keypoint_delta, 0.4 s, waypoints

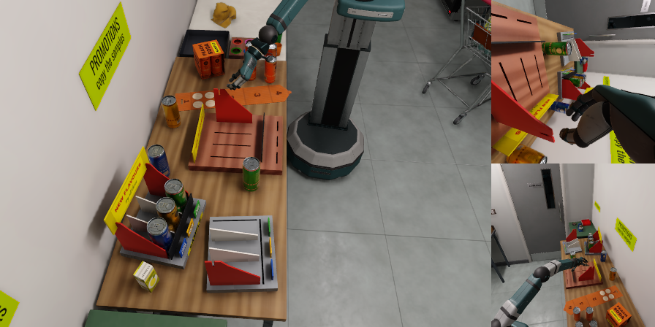R -63 941 1173, -74 67 4, -5 0 -100, 25, tips 15 27 124, 24 67 125, 6 67 125. Base. Camera 2110, 0 78 62, 100 1 0

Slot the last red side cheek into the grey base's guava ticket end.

R500501499499499497500499505t500500500i500500500m500500500 B486500497
